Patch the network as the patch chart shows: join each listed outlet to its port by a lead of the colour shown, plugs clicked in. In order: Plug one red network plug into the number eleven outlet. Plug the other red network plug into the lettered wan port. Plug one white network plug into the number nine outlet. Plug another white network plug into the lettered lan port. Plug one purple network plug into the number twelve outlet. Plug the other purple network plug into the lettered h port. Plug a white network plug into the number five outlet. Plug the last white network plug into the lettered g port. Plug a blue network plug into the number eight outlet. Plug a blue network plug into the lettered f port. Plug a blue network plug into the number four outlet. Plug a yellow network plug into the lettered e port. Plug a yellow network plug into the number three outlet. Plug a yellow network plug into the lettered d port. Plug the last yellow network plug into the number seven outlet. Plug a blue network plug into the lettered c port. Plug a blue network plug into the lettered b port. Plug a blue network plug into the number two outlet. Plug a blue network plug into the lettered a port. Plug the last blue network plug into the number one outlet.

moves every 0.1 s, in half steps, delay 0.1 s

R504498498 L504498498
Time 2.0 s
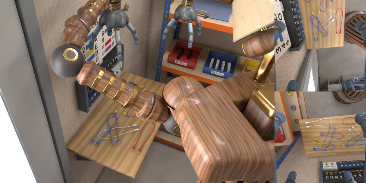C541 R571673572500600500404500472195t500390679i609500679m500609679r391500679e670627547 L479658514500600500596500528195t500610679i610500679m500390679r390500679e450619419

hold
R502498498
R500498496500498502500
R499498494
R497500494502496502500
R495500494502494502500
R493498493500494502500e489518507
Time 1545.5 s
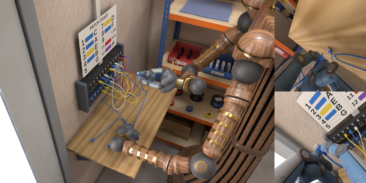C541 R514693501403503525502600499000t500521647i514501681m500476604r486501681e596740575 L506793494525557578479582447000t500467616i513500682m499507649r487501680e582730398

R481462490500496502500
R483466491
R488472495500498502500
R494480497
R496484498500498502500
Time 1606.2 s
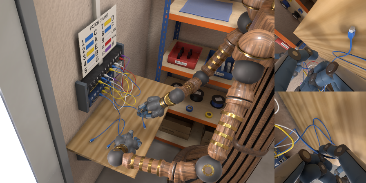C541 R518774510436574520494521402000t500521649i508500678m500476605r491500678e619754579 L506788476526552581484586451000t500467617i520500679m499508648r480500679e587728394

R502526500506494497500t500505492
R504538498508492497500t500505493
R504548496510490497500
R504558496512488497500t500505494 Lt500499504
R502558498512488497500t500505495 Lt500499505
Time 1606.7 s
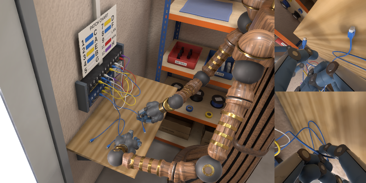C541 R518784509436574521502528404000t500521646i508500678m500476604r491500678e620755579 L506788476526552581484585451000t500467616i520500679m499508648r480500679e587728394

R502554498514486495500t500505496 Lt500499505
R500548498514486495500t500505496 Lt500499506
R498544500514486495500
R498538502512488495500t500505492 Lt500499503
R496530504512488495500
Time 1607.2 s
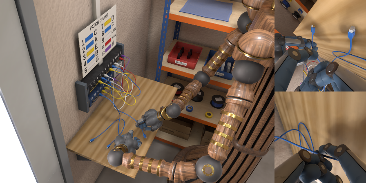C541 R517799509437574523515541410000t500521649i508500678m500476605r491500678e620755579 L506788476526552581484585451000t500467616i520500679m499508648r480500679e587728394

R493520509512490495500t500505492
R489510513510492497500t500505493
R485502517508494497500 Lt500499504
R484494520506496497500t500505494 Lt500499505
R482490522504496498500t500505495 Lt500498506
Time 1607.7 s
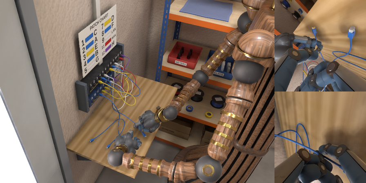C541 R513803512438574525523548416000t500521646i509500678m500476604r491500678e618754580 L506788476526552581484585451000t500467616i520500679m499508648r480500679e587728394

R482490522504498498500t500505496
R482488520504498498500t500505496
R484486520504498500500 Lt500499503
R484488520504498500500t500505492 Lt500500503m501509491
R487490517504498498500
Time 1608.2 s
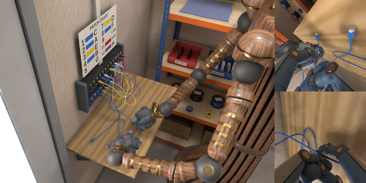C541 R508800517439574527526551418000t500521649i509500678m500476605r491500678e615752582 L506788476526552581484586451000t500467616i520500679m499507649r480500679e587728394

R491490513t500505492 Lt500499504
R495494508502500500500t500505493 Lm501509492
R498496504 Lt500499505
Rt500505494 Lt500499506
Rt500505495
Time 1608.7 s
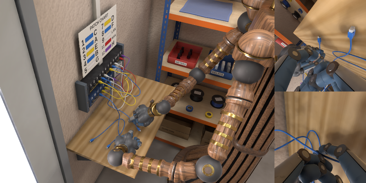C541 R506799520439574528527553420000t500521646i509500678m500476604r491500678e613751583 L506788476526552581484586451000t500467616i520500679m500508648r480500679e587728394

Rt500505496
Rt500505496i508500501r492500501 Lt500499503
hold
Rt500505492i508500501r492500501
Ri508500501r492500501
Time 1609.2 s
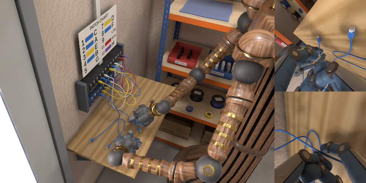C541 R506799520439574528527553420000t500521649i513500678m500476605r487500678e613751583 L506788476526552581484586451000t500467616i520500679m500508648r480500679e587728394

Rt500505492i508500500r492500500 Lt500499504
Rt500505493i508500500r493500500 Lt500499505
hold
Rt500505494
Rt500505495i501500500
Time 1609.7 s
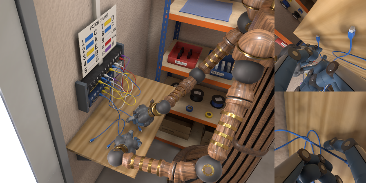C541 R506799520439574528527553420000t500521646i524500679m500476604r477500678e613751583 L506788476526552581484586451000t500467616i520500679m500508648r480500679e587728394

Lt500499503
Rt500505496
Rt500505496
hold
Lt500499504
R502498504502498500500t500505492 Lt500499505
R500500504506496497500 Lt500499505
R498500504510492495500 Lt500499506
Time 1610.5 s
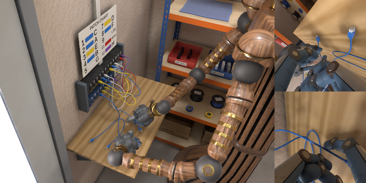C541 R506799520439574528528553420000t500521650i525500679m500476605r476500678e613751583 L506788476526552581484586451000t500467616i520500679m500508648r480500679e587728394

R498502504516488495500
R497502508519484492500 Lt500499503
R497504508523482492500t500505495
R497502508521482492500t500505496
R499502506517484492500
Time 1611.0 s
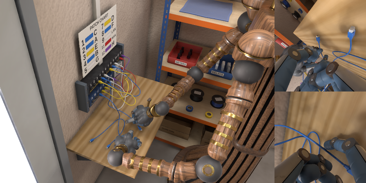C541 R504800522440573533541563434000t500521649i525500679m500475604r476500678e608749583 L506788476526552581484585451000t500467616i520500679m500508648r480500679e587728394

R499502506514490495500 Lt500499504
R498500504510494497500t500506492 Lt500498505
R500498502506496497500 Lt500498505
Lt500499505
Lt500499505
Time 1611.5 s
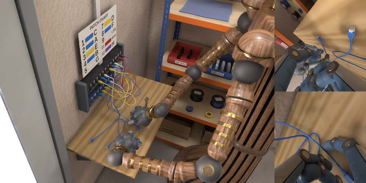C541 R503801523440572536550568446000t500521648i525500679m500476605r476500678e605747583 L506788476526552581484585451000t500467616i520500679m500508648r480500679e587728394

Rt500505494 Lt500499503
Ri495500500r504500500
Rt500505495
Lt500499504
Rr502500500
Rt500505492 Lt500499505
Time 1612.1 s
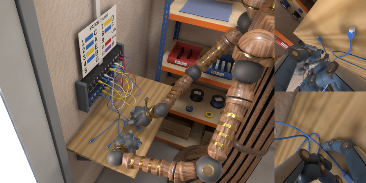C541 R503801523440572536550568446000t500521650i520500679m500476605r479500679e605747583 L506788476526552581484586451000t500467616i520500679m500508648r480500679e587728394

hold
hold
Rt500505494
Rt500505495 Lt500499503
Rt500505495
hold
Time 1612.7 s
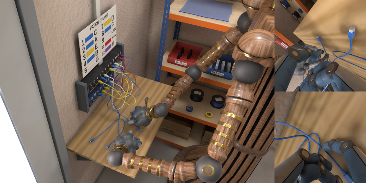C541 R503801523440572536550568446000t500521648i520500679m500476605r480500679e605747583 L506788476526552581484586451000t500467616i520500679m500508648r480500679e587728394

Rt500505491 Lt500499504
Rt500505492
Rt500505492 Lt500499505
R502498504502498500500
R499498506504494498500
R495498508510490495500t500505494
R491498511513486493500t500505495e474484506 Lt500499503
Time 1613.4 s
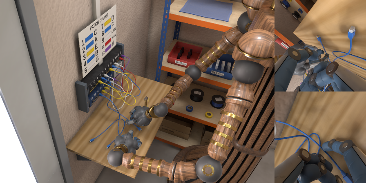C541 R503801523440572536552569450000t500521646i520500679m500476604r480500679e605747584 L506788476526552581484586451000t500467616i520500679m500508648r480500679e587728394

R489498513515484491500t500505495
R485498515517484490500t500505496
R485500515515486493500t500505496
R487500513510490495500t500505495 Lt500499504
R489502513506494497500t500505492 Lt500499505
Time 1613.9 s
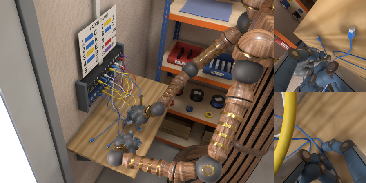C541 R499801526441571538563570467000t500521649i520500679m500476605r480500679e600743586 L506788476526552581484585451000t500467616i520500679m500508648r480500679e587728394

R487502513 Lt500498505
R487504511t500505492 Lt500499506
R487504509t500505493
R491504509 Lt500499503
R493502509t500505494
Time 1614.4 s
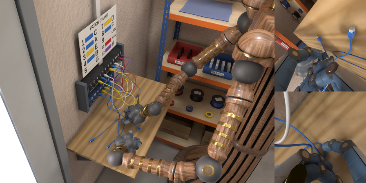C541 R494803529440571538564571470000t500521646i520500679m500476604r480500679e598742586 L506788476526552581484585451000t500467617i520500679m500508649r480500679e587728394

R495502507t500505495
R496500504t500505495
Rt500505496 Lt500499504
Rt500505495 Lt500499505
Rt500505492
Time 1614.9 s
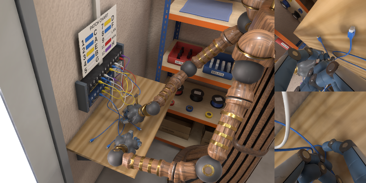C541 R493803530440571538564570470000t500521648i520500679m500476605r480500679e597741587 L506788476526552581484585451000t500467616i520500679m500508648r480500679e587728394

Rt500505492 Lt500499506
Rt500505492
Lt500499503
Ri492500499r508500499
Rt500505494
Rt500505495i492500499r508500499
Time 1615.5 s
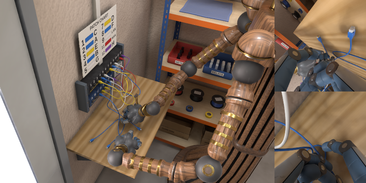C541 R493803530440571538564570470000t500521646i519500679m500476604r481500679e597741587 L506788476526552581484586451000t500467616i520500679m500508648r480500679e587728394

Ri492500499r508500499 Lt500499504
Rt500505496 Lt500499505
Rt500505495i496500499 Lt500499505
Rt500505492 Lt500499506
Rt500505492
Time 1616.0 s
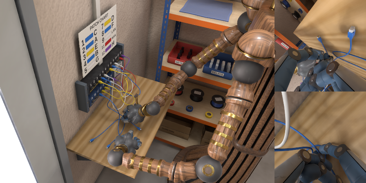C541 R493803530440571538564570470000t500521648i510500679m500476605r490500679e597741587 L506788476526552581484586451000t500467616i520500679m500508648r480500679e587728394

Rt500505492 Lt500499503
hold
Rt500505494
hold
Rt500505495 Lt500499504
Rt500505496 Lt500499505
R506494499 Lt500498505
R508490499 Lt500499506
R514484495498500500500t500505492
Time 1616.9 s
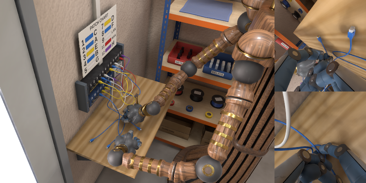C541 R493803530440571538564570470000t500521648i510500679m500476605r490500678e597741587 L506788476526552581484586451000t500467616i520500679m500508648r480500679e587728394

R519478492 Lt500499503
R525472490498502500500t500505492
R527466488496502502500
R525468488
R523474490498500502500t500505495 Lt500499504
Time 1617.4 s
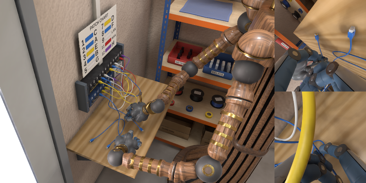C541 R499796527440571537564570468000t500521646i510500679m500476604r490500678e600743588 L506788476526552581484586451000t500467616i520500679m500508648r480500679e587728394

R517480492 Lt500499505
R512486497498502500500t500505496
R508490499 Lt500499506
R504496500
Rt500505492 Lt500499503
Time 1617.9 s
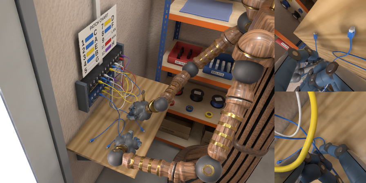C541 R502792526440571536563570467000t500521648i510500679m500476605r490500678e601744588 L506788476526552581484586451000t500467617i520500679m500508648r480500679e587728394

hold
Rt500499500
Rt500492511
Lt500499504
Rt500494508m500499507 Lt500499505
Rt500497504 Lt500499505
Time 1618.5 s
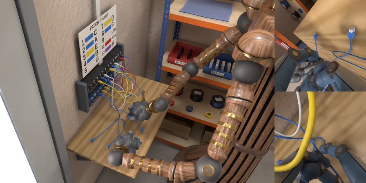C541 R502792525440571536563570467000t500515656i510500679m500475607r490500679e601744588 L506788476526552581484585451000t500467616i520500679m500508648r480500679e587728394

Rt500498504 Lt500499506
hold
Rt500499503 Lt500499503
hold
Rt500501498
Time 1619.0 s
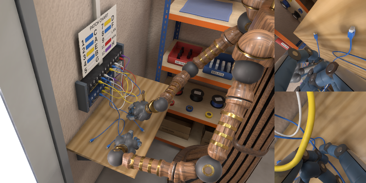C541 R502792525440571536563570467000t500511661i510500679m500475610r490500679e601744588 L506788476526552581484586451000t500467616i520500679m500508648r480500679e587728394

Rt500502497
Lt500499504
Rt500502498 Lt500499505
Lt500498505
Rt500501499 Lt500499506
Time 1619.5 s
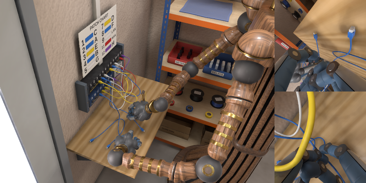C541 R502792525440571536563570467000t500512660i510500678m500475610r491500678e601744588 L506788476526552581484586451000t500467616i520500679m500508648r480500679e587728394

R504496500498502502500
R508494497494504503500 Lt500499503
R512490495488508505500
R513488493485512507500t500500501
R517484490481514510500
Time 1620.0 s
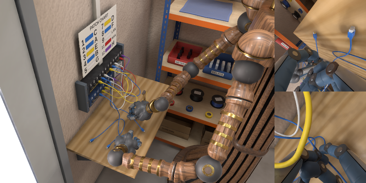C541 R503791525440572535560570461000t500512659i510500678m500475610r491500678e602745588 L506788476526552581484586451000t500467616i520500679m500508648r480500679e587728394

R521482488477518510500 Lt500499504
R521482486475520510500t500500502 Lt500499505
R521482486475518512500t500499502
R519484488475518512500 Lt500499506
R515484491475520510500t500501498
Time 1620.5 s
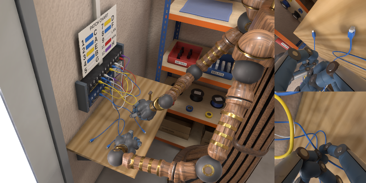C541 R507787521439573530547564440000t500511661i510500678m500475610r491500678e609749587 L506788476526552581484586451000t500467616i520500679m500508648r480500679e587728394

R513486493477520510500t500502497 Lt500499503
R511488493477520510500t500502497
R509490493475520508500
R510490495475520508500
R510490497475520508500 Lt500499504
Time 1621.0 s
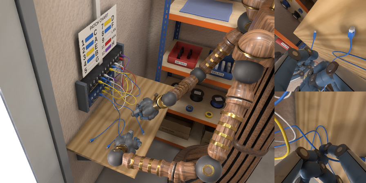C541 R510784518437574523526549417000t500511659i510500678m500475610r491500678e615753585 L506788476526552581484586451000t500467616i520500679m500508648r480500679e587728394

R510490497475520508500 Lt500499505
R508490495478518506500 Lt500499505
R506492495482516506500t500501500 Lt500499506
R506494497486512505500
R506494499490508503500t500500501 Lt500499503
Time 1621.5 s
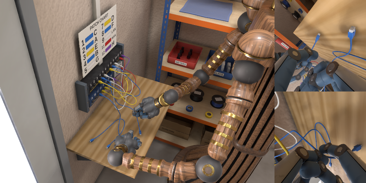C541 R512781516436574518507530405000t500512659i510500678m500475611r491500678e620755583 L506788476526552581484586451000t500467616i520500679m500508648r480500679e587728394

R504496500494504503500t500500501
Rt500500502
R502498502500500500500t500499502
Rt500500501 Lt500499504
Rt500502497 Lt500499505
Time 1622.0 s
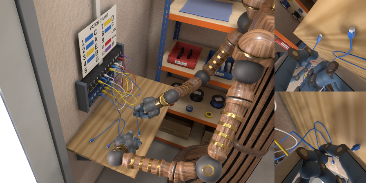C541 R512781516435574517503525403000t500510662i510500678m500475611r491500678e622756582 L506788476526552581484585451000t500467616i520500679m500508648r480500679e587728394

Rt500503496 Lt500499506
hold
hold
Lt500499503
L502498502
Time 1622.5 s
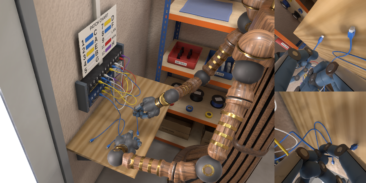C541 R512781516435574517503525403000t500512660i510500678m500475611r491500678e622756582 L506788476526552581484586451000t500467616i520500679m500508648r480500679e587728394

L503502506498500498500
L503506512494502497500
L504512518486504495500t500499504
Rt500500501 L504520526479506494500t500499505
L505524534477506490500t500498505
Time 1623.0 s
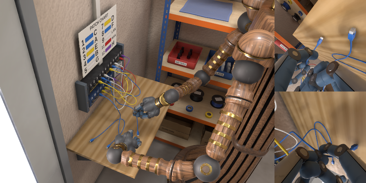C541 R512781516435574517503525403000t500512659i510500678m500475611r491500678e622756582 L506790478529556578486583446000t500467616i520500679m500508648r480500679e584727394

Rt500500501 L505528538475508488500t500499506
Rt500500501 L509526537475508490500
Rt500500502 L511522537479506494500t500499503
Rt500500501 L513516535488502495500
Rt500502497 L515512535494500497500e486508521
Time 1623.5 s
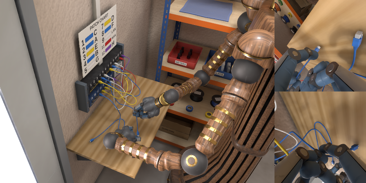C541 R512781516435574517503525403000t500510662i510500678m500475611r491500678e622756582 L508797487539567563488572431000t500467617i520500679m500508649r480500679e570722398

L515508529e495512516
Rt500502496 L512506525t500499504e497510512
L510502519t500499505e497506508
Rt500502498 L507500513e497504506
Le497502506
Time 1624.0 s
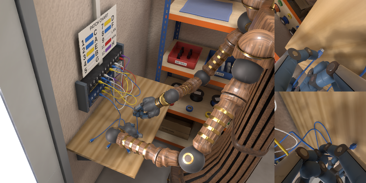C541 R512781516435574517503525403000t500511659i510500678m500475611r491500678e622756582 L511801495541569560490569428000t500467616i520500679m500508648r480500679e569724402

L504498502
Rt500501500 Lt500499503
hold
L502498502
Rt500500501 L505500506500502500500
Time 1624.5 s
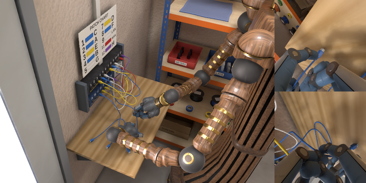C541 R512781516435574517503525403000t500512660i510500678m500475611r491500678e622755582 L511801495540569560490569428000t500467616i520500679m500508648r480500679e570724402

L507500509t500499504
Rt500500501 L507502513t500499505
Rt500500502 L509504515502502498500t500499505
Rt500500501 L512504517504502498500t500499506
Rt500502497 L512502519504502498500
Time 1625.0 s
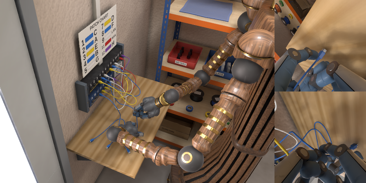C541 R512781516435574517503525403000t500510663i510500678m500475611r491500678e622755582 L513802498542568560489570429000t500467616i520500679m500508648r480500679e569725403

L509502515t500499503
L507500511
Rt500502497
Rm500499502
Lt500499504
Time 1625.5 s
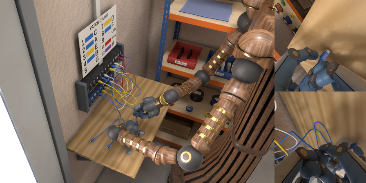C541 R512781516435574517503525403000t500511659i510500678m500475611r491500678e622755582 L514803501543566561489571430000t500467616i520500679m500508648r480500679e568726405

L502498502t500498505
Rt500501500 Lt500498506i492500499r508500499
Lt500499506
Rt500500501 Li492500499r508500499
Lt500499504i492500499r508500499
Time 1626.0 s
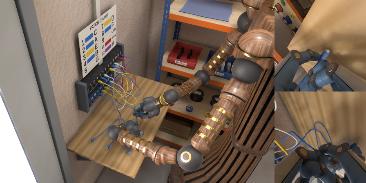C541 R512781516435574517503525403000t500512659i510500678m500475611r491500678e622755582 L514803501543566561489571430000t500467617i514500678m500508649r486500678e568726405

Rt500500501 Lt500499503i492500499r508500499
Rt500500501
Rt500500502 Lt500499504i491500497r509500497
Rt500500501 Li487500494r513499494
Rt500502497 Lt500499506i484500491r516499491
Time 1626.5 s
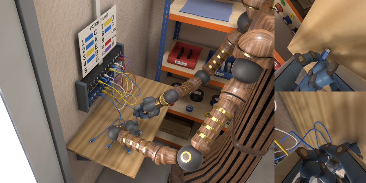C541 R512781516435574517503525403000t500510663i510500678m500475611r491500678e622755582 L514803501543566561489571430000t500467616i512500681m500508649r488500681e568726405

Rt500503496 Li485500491r515499491
hold
Rt500502497
hold
Rt500509491i508500501r492500501
Rt500510489
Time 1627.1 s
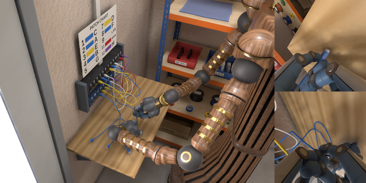C541 R512781516435574517503525403000t500512658i510500678m500475612r490500678e622755582 L514803501543566561489571430000t500467617i511500680m500508649r489499680e568726405

hold
Ri508500501r492500501
Ri508500500r492500500
Ri508500500r492500500
Rt500504497i507500500r492500500
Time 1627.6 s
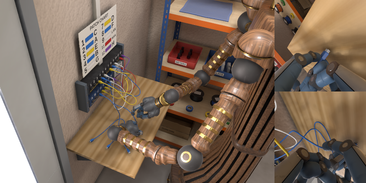C541 R512781516435574517503525403000t500518652i521500679m500476611r479500679e622755582 L514803501543566561489571430000t500467616i511500680m500508649r489499680e568726405

Rt500504498r495500500
Rt500503498
Rt500504497
Rt500505494
Rt500505493
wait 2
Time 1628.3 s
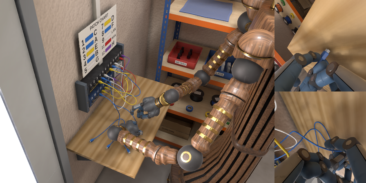C541 R512781516435574517503525403000t500518651i527500679m500476611r473500679e622755582 L514803501543566561489571430000t500467616i511500680m500508649r489499680e568726405

R508496499
R514492499
R520486498500500502500
R528480498500500504500t500504497
R538472495502498504500
R544466494506498503500t500503498
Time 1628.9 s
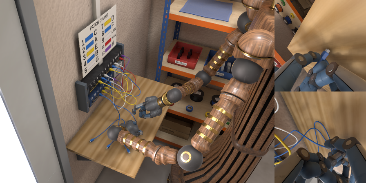C541 R515779515435574517503525403000t500518651i527500679m500476611r473500679e624757582 L514803501543566561489571430000t500467617i511500680m500508649r489500680e568726405

R552462495508496503500t500503498
R558460495512492503500t500503498
R562456499516490505500t500503499e514506499
R564452500520488504500t500504497e512506499
R562454501524486504500t500505494
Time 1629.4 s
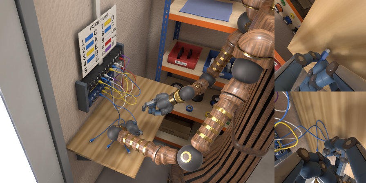C541 R530767514431569519508535407000t500517654i527500679m500476611r473500679e631759581 L514803501543566561489571430000t500467616i511500680m500508649r489499680e568726405

R560458501526484504500
R556464503528484502500t500505493
R553466507530484501500e537508487
R545472508528484504500e549510482
R539476507524486502500e539508489
